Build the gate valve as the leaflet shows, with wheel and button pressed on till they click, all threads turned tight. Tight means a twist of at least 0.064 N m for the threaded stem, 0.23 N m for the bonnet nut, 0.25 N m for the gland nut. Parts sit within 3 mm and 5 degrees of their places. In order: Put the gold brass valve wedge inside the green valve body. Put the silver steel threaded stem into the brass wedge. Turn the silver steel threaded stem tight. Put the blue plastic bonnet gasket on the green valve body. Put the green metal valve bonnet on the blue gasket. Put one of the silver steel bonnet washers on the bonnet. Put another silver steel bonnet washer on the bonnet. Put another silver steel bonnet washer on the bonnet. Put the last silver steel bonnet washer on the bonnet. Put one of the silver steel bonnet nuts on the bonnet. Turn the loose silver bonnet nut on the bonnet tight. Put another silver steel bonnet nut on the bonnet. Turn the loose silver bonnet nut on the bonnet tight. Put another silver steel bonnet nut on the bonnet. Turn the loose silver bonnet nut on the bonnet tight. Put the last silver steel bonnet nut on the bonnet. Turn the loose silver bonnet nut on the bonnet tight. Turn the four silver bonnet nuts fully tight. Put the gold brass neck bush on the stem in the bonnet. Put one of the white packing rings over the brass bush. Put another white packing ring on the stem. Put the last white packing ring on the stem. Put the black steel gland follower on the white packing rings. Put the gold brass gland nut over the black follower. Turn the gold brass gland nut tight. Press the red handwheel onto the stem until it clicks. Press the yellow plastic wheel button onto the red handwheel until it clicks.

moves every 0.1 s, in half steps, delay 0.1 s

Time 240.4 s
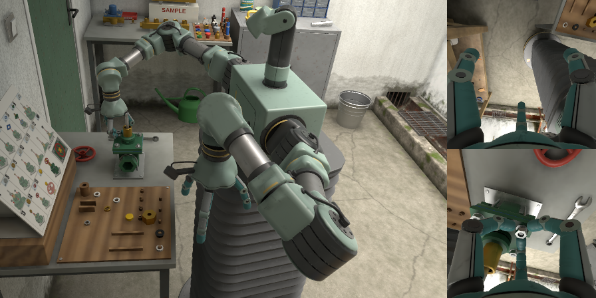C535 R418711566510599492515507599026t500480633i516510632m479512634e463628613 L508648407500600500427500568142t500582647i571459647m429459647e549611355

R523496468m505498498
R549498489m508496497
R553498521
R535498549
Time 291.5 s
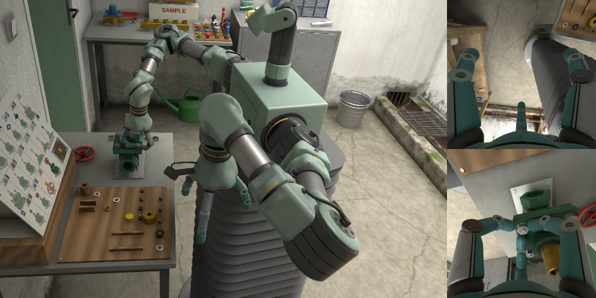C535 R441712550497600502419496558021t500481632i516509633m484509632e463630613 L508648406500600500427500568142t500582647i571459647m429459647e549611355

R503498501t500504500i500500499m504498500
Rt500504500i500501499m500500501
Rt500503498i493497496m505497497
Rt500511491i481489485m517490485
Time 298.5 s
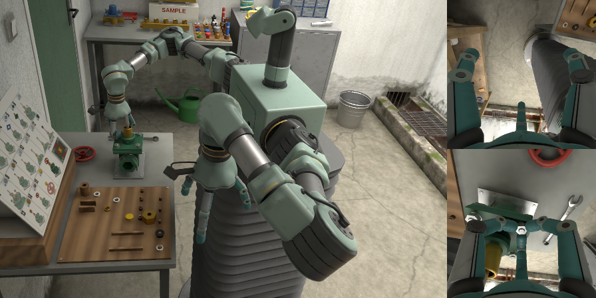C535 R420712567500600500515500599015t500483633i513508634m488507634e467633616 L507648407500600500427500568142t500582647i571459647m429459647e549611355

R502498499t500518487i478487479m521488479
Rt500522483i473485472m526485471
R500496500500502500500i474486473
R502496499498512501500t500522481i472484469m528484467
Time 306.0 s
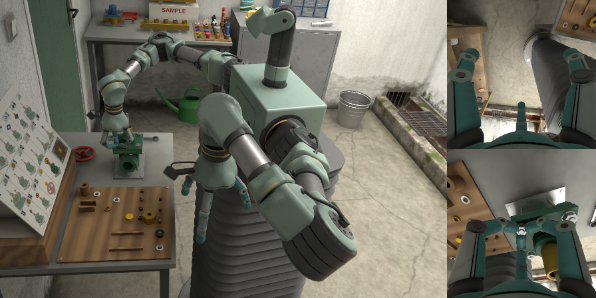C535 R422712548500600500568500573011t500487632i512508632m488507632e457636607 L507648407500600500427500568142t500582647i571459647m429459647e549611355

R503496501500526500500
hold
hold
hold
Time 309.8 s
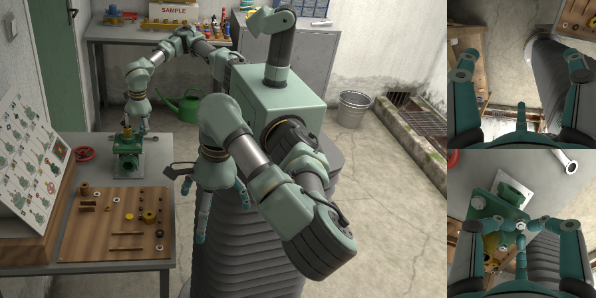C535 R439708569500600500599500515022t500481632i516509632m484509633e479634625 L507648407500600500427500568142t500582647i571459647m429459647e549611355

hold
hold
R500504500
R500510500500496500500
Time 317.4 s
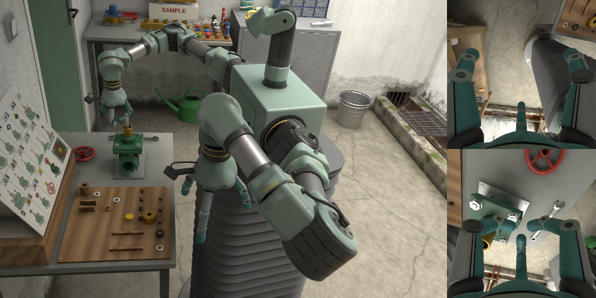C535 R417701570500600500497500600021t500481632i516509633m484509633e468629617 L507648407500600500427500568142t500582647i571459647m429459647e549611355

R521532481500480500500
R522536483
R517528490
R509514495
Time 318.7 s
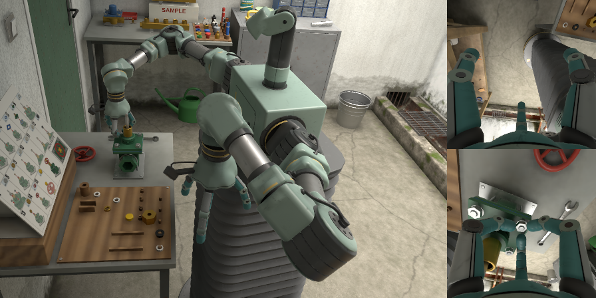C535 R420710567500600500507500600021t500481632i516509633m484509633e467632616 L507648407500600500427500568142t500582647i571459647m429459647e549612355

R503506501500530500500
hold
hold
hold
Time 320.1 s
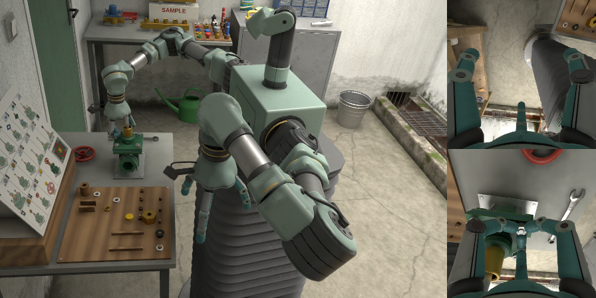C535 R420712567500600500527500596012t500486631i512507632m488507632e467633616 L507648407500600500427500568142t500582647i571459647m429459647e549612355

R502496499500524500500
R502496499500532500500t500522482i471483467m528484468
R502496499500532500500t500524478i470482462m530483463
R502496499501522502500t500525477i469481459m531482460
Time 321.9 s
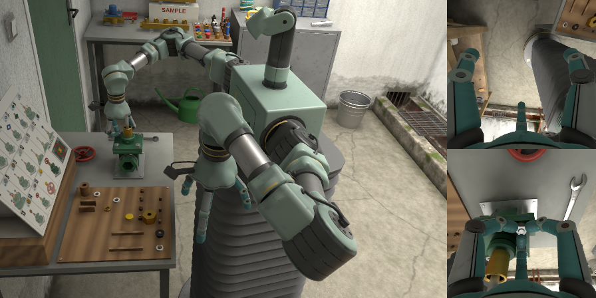C535 R420711567499600500546500589015t500484632i513508633m487508633e467634617 L507648407500600500427500568142t500582647i571459647m429459647e549612355

hold
Rt500498500
Ri502501500m498501500
R503498501500480500500t500500501i501500500
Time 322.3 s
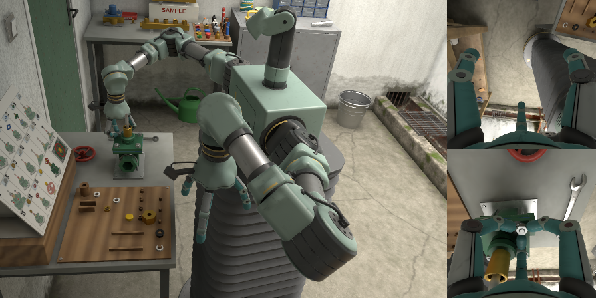C535 R420711567499600500546500589021t500481631i515510632m485509632e467634616 L507648407500600500427500568142t500582647i571459647m429459647e549612355

R503498501500446500500t500500501
R503498501500414500500
R503498501500398500500e494490497
R503498501500414500500
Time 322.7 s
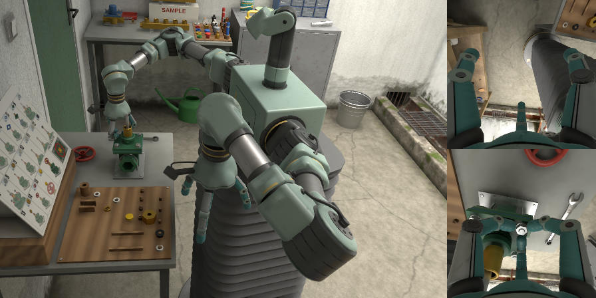C535 R420712567500600500505500600022t500481632i516510632m484510632e467633616 L507648407500600500427500568142t500582647i571459647m429459647e549612355

R502496499500448500500
hold
hold
hold
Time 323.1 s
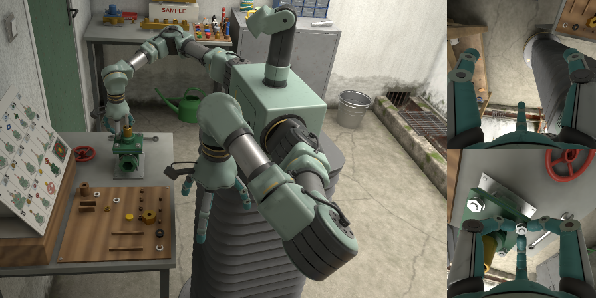C535 R420711567500600500482500598022t500481632i516510632m484510632e466632616 L507648407500600500427500568142t500582647i571459647m429459647e549611355

Rt500504500i497498500m503498500
Rt500505500i496497500m504498500
hold
R503498501t500499500i500499500m501499500
Rt500510493i486492489m514492489
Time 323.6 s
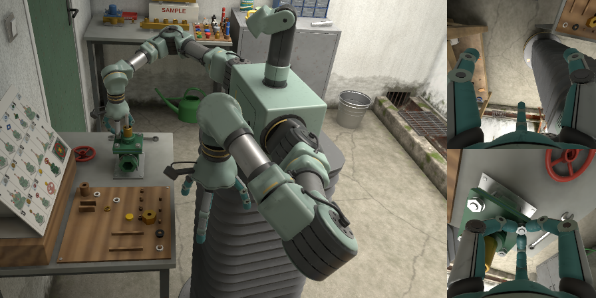C535 R420711567500600500482500598016t500484633i514508633m486509633e466632616 L507648407500600500427500568142t500582647i571459647m429459647e549611355

Rt500520483i474485473m525485474
R503498501500502500500t500526476i468482460m531482461
R503496501500512500500m531482462
R503496501500524500500
R503496501500532500500t500525477
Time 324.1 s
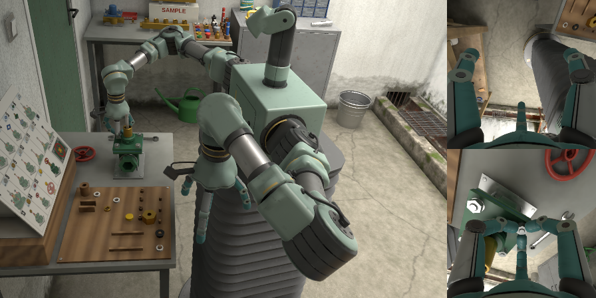C535 R420712567500600499486500599014t500486632i514507632m487508632e467632616 L507648407500600500427500568142t500582647i571459647m429459647e549611355

R503498501500536500500m530481462
R500498500500538500500t500525476
R500498500500536500500
R500498500500528500500
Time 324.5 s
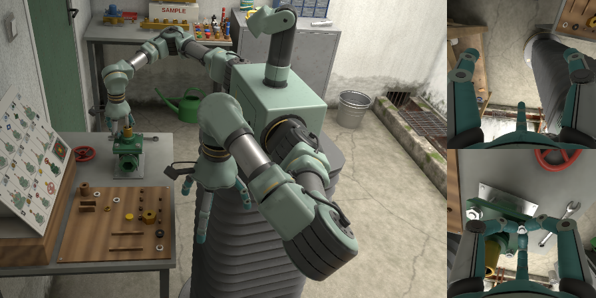C535 R420711567500600499510501599014t500486632i516505632m489510632e467633616 L508648407500600500427500568142t500582647i571459647m429459647e549611355

R500498500501520502500i465485459m528479462
R500498500501514502500
R500498500500512500500
R500498500500512500500
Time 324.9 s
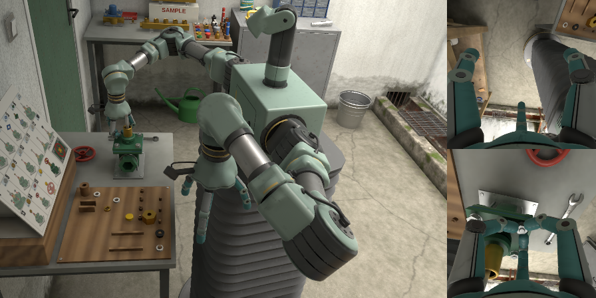C535 R420711567500600499521501598014t500486632i516504632m490510632e467633617 L507648407500600500427500568142t500582647i571459647m429459647e549611355

R500498500500514500500i465487459m527477462
R501498502500520500500
R501498502500526500500
R503498501500522500500i465489460m526476462
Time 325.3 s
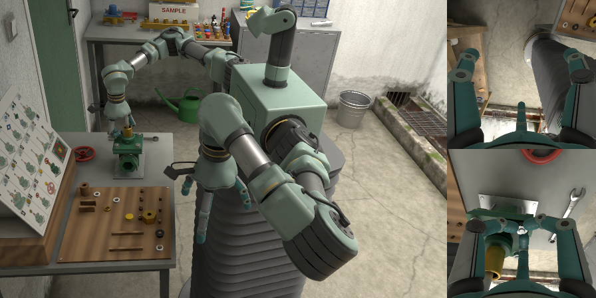C535 R420711567500600499532501595013t500486632i515503632m490511632e467634617 L507648407500600500427500568142t500582647i571459647m429459647e549611355

hold
hold
Ri465491461m525475462
hold
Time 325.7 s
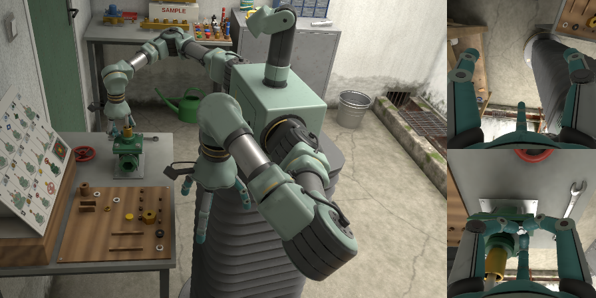C535 R420711567500600499537501593013t500486631i515503632m490511632e467634617 L507648407500600500427500568142t500582647i571459647m429459647e549611355

hold
hold
hold
Rt501524477i465492461m525474461
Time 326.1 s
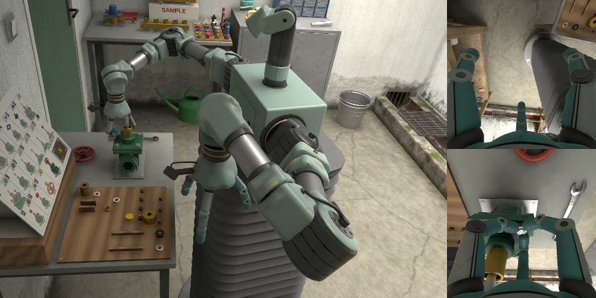C535 R420711567500600500537501593013t500486631i514503632m490511632e467634617 L507648407500600500427500568142t500582647i571459647m429459647e549611355

hold
hold
R504500500500510500500
R504500500500520500500
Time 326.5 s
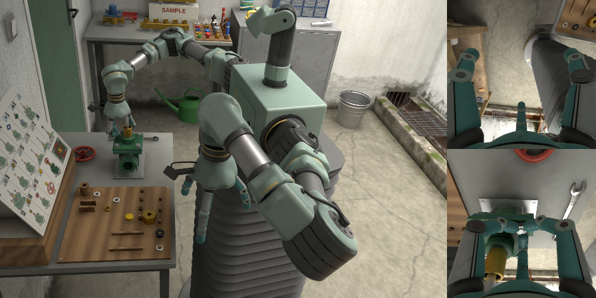C535 R420711567500600499537501593012t500486632i513505632m490510632e467634617 L507648407500600500427500568142t500582647i571459647m429459647e549611355

R504500500500520500500
Rt501524477i465491462m525474461
hold
hold
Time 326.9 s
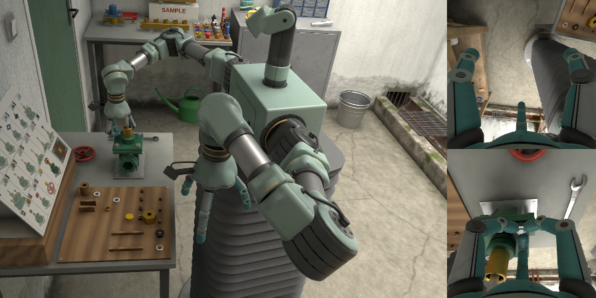C535 R420711567500600500545501589012t500486632i512506632m489509632e467634617 L507648407500600500427500568142t500582647i571459647m429459647e549611355

hold
R502498499500500500500
hold
hold
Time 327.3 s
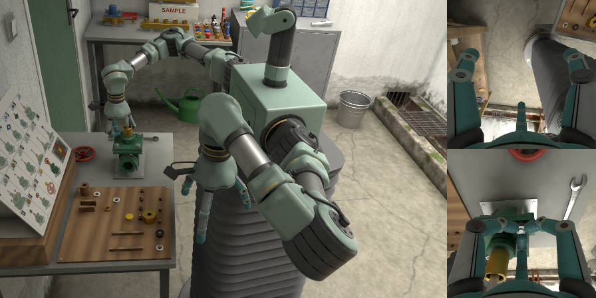C535 R420711567500600500545500589011t500486632i512507632m488508632e467634617 L507648407500600500427500568142t500582647i571459647m429459647e549611355

hold
R502498499500500500500
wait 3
Rt501519484i472491474m522481473
Rt500506496i490497494m508493494
Rt500499500i501500500m500500501
Rt500498500i502501500m498501500
Rt500496500i503502500m497502500
Rm497501500
R503498501t500497500i502502500m497501500
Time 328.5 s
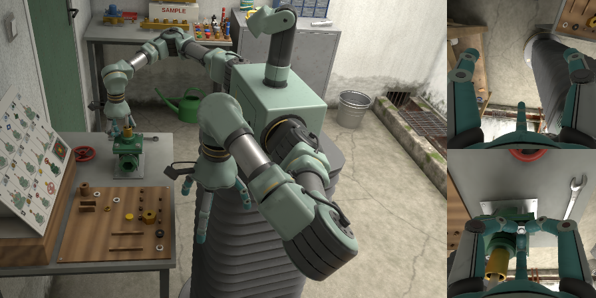C535 R420711567500600500545500589017t500483632i514508632m486508632e467634616 L507648407500600500427500568142t500582647i571459647m429459647e549611355

Ri501501500m499500500
Rm499501500
hold
Rt500500501
Ri501500501
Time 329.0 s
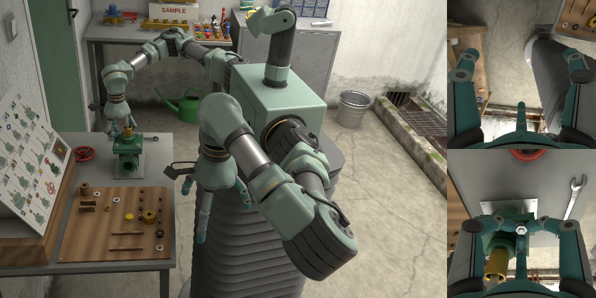C535 R420711567500600500545500589021t500481633i516509633m484509632e467634617 L507648407500600500427500568142t500582647i571459647m429459647e549611355

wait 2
R495468507500504500500
R484440509t500496500i504503500m496502500
R462428494
R447442470
R442470434501498502500
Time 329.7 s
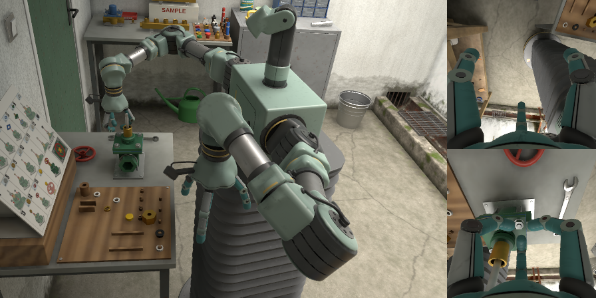C535 R416703567500600499546501589028t500478633i519511633m481511632e465631614 L508648407500600500427500568142t500582647i571459647m429459647e549611355

R450492404
R474514384
R493526378500498500500
R513536380
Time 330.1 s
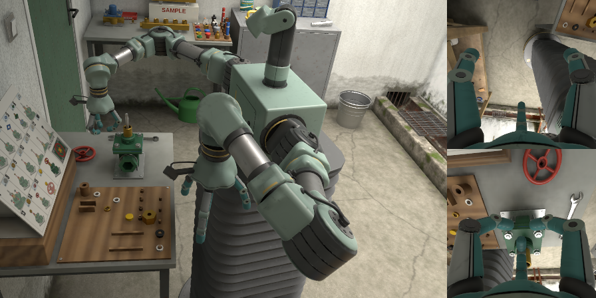C535 R407702550500600500546500589030t500477633i520512633m480511632e453631601 L507648407500600500427500568142t500582647i571459647m429459647e549611355

R526540384500496500500
R536542388
R540544388
R541544390
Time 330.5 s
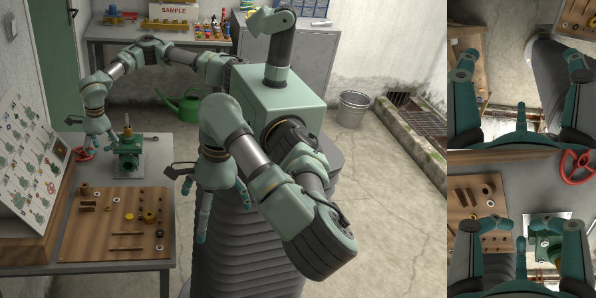C535 R411708532500600500544500590030t500477633i520512633m480511632e446635591 L508648407500600500427500568142t500582647i571459647m429459647e549611355

R541546390498498501500
R541544390
R540544392
R538544400500498500500
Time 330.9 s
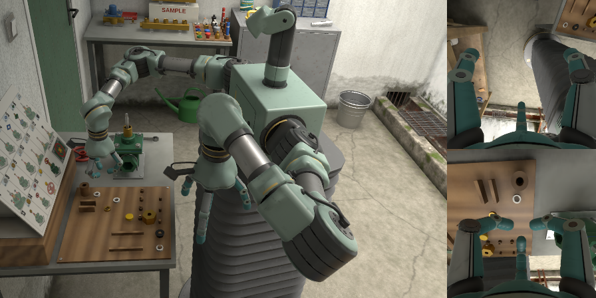C535 R419718509500600500543500590030t500477633i520512633m480511632e439643572 L507648406500600500427500568142t500582647i571459647m429459647e549611355

R532544415
R523548443
R513546470
R506532490
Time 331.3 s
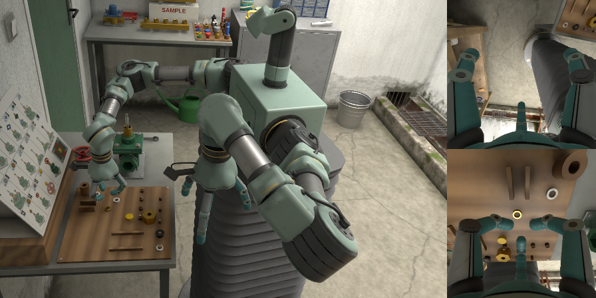C535 R424725495500600501543499590030t500477633i520512633m480511632e437648562 L508648406500600500427500568142t500582647i571459647m429459647e549611355

hold
hold
hold
hold
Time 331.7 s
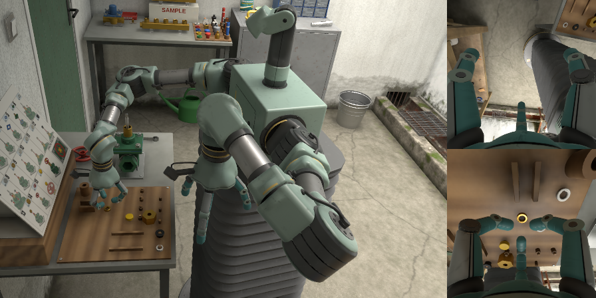C535 R424730494500600500543500590030t500477633i520512633m480511632e438651560 L508648406500600500427500568142t500582647i571459647m429459647e549611355

hold
hold
R500498504
hold
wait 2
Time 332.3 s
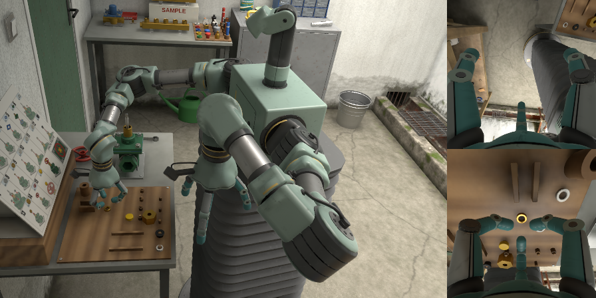C535 R424730494500600500543500590030t500477633i520512633m480511632e438651560 L508648406500600500427500568142t500582647i571459647m429459647e549611355

R498504504
R493514504
R495530503
R498540501
R501538502
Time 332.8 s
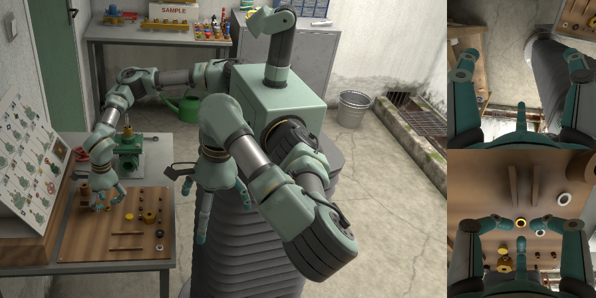C535 R423734494500600500543500590030t500477633i520512633m480511632e438652560 L508648406500600500427500568142t500582647i571459647m429459647e549611355

R501528502
hold
hold
hold
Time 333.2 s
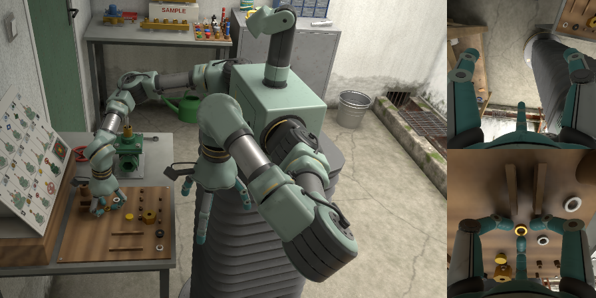C535 R423738494500600500543500590030t500477633i520512633m480511632e439656559 L508648406500600500427500568142t500582647i571459647m429459647e549611355

Rt500505500i496498500m503498500
Rt500506500i496497500m504498500
Ri496497500
Rt500504500i495497500m504498500
Rt500503500i495497500m504498500
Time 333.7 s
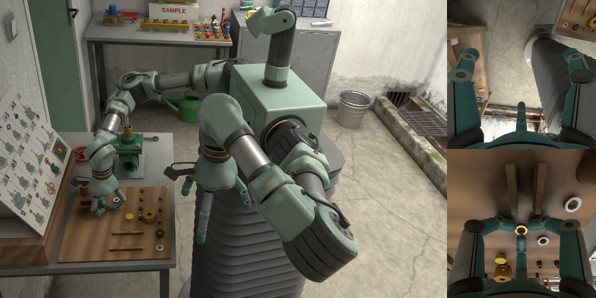C535 R423738494500600500543500590021t500483633i516509633m483509632e439656559 L508648406500600500427500568142t500582647i571459647m429459647e549611355

Rt500503500i495497500m504498500
Rt500499500i499500500m501500500
Rt500502498i496498497m504498497
Rt500503497i495497495m505497496
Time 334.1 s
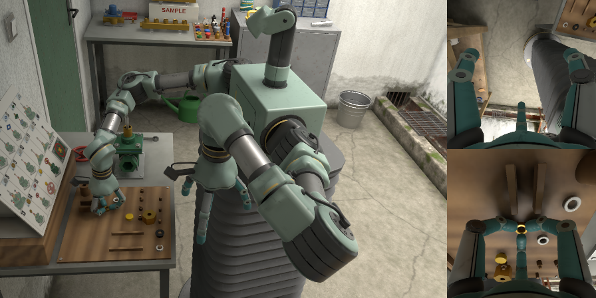C535 R423738494500600500543500590016t500484633i513508633m485508633e439656559 L508648406500600500427500568142t500582647i571459647m429459647e549611355

R501494502t500504498i495497496m505497497
R501484502
R501464502t500504498i495497497m506497497
R501450502t500505497i494496496m506496496
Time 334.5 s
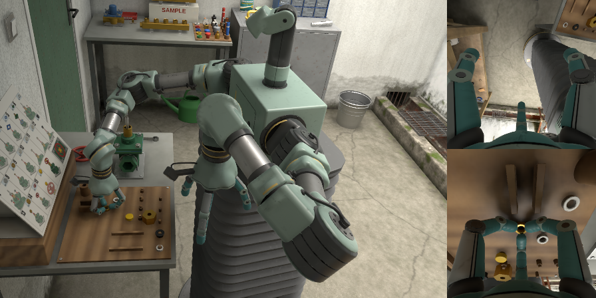C535 R423736494500600500543500590015t500484633i513507632m486508632e439655559 L507648406500600500427500568142t500582647i571459647m429459647e549611355

R503458501i493496496m507496496
Rt500506496i492496495m508495495
hold
Rt500507495i491495494m509494494
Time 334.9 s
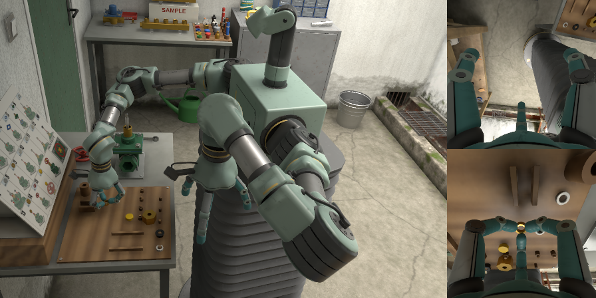C535 R423731494500600500543500590015t500484633i513507633m486508633e438652560 L508648406500600500427500568142t500582647i571459647m429459647e549611355

hold
R501494506500498500500
R504476528500490500500
R506454552500480500500
R510434575498474501500
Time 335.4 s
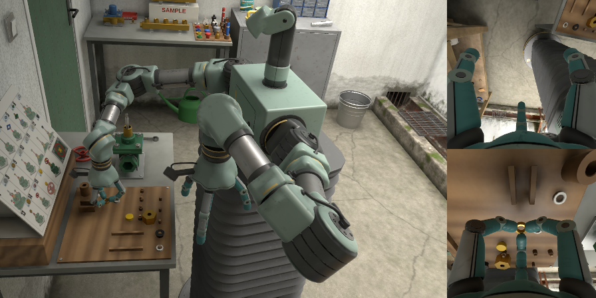C535 R423729496500600500540500592015t500484633i513507633m486508633e438651561 L507648406500600500427500568142t500582647i571459647m429459647e549611355

R512422587500472500500
R514418593500472500500
R512416594500472500500
R511418593499472498500
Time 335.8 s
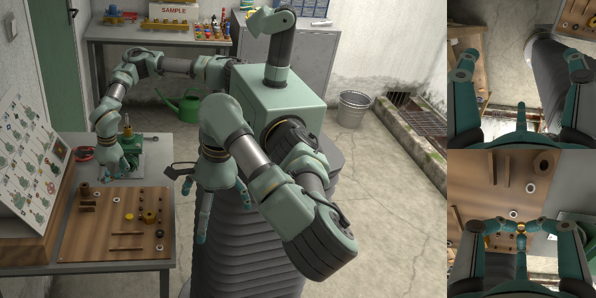C535 R425714513499600500521501598015t500484633i513507633m486508633e441638580 L508648406500600500427500568142t500582647i571459647m429459647e549611355

R511418593500472500500
R513418592502472499500
R514416593502472499500
R514416593502472499500
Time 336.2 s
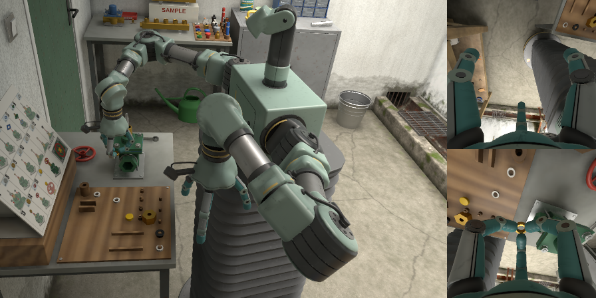C535 R427700530499600500503500600015t500484633i513507633m486508633e449628596 L507648406500600500427500568142t500582647i571459647m429459647e549611355

R514416593499472498500
R513418592500472500500
R512420590502472499500
R511426584502472499500
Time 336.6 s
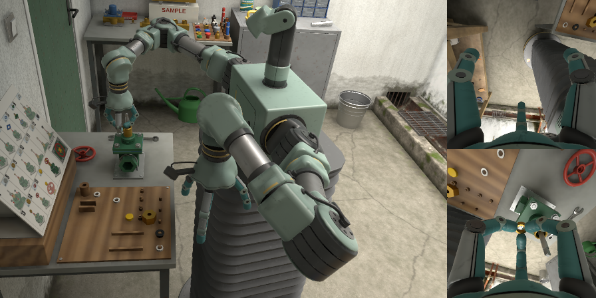C535 R429685547499600499486501599015t500484633i513507633m486508633e461621610 L508648407500600500427500568142t500582647i571459647m429459647e549611355

R510438575502472499500
R506472556500478500500i492494494m509493493
R506502538
R504514519
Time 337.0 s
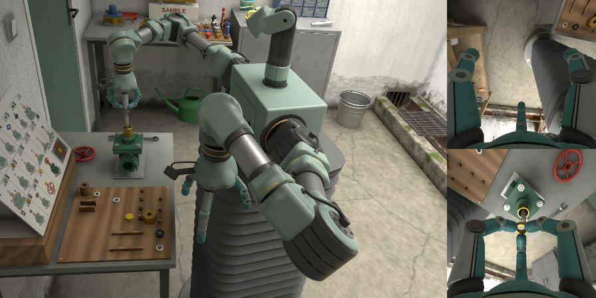C535 R430679558500600499473501596015t500484633i513507632m486508632e469620617 L508648407500600500427500568142t500582647i571459647m429459647e549611355

R502508508502498499500
hold
hold
hold
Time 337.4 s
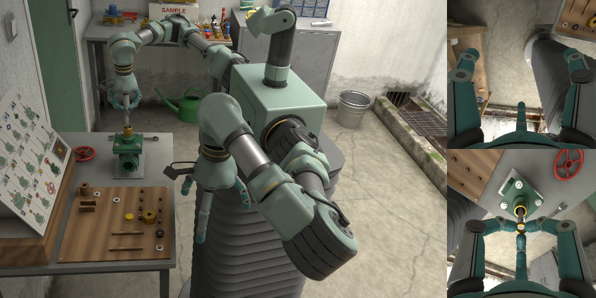C535 R430680559500600500472500596015t500484633i513507632m486508632e469621617 L507648407500600500427500568142t500582647i571459647m429459647e549611355

hold
hold
R503498498
hold
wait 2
